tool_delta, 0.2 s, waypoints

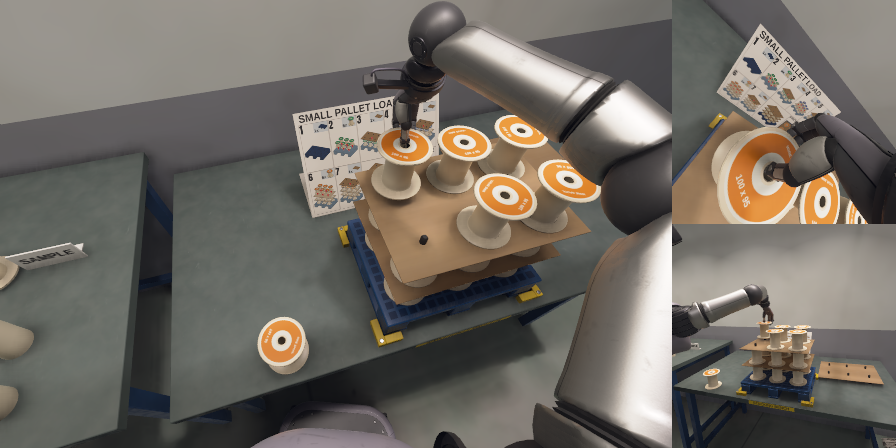R 122 381 452, 5 95 -32, -2 32 95, 19, tips 13 20 104, 18 54 104, 3 49 105, -10 51 102. Base. Camera 756, 0 82 57, 100 0 0

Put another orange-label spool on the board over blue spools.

R500503513500500500485t501513497i500496499m500496498r500500500
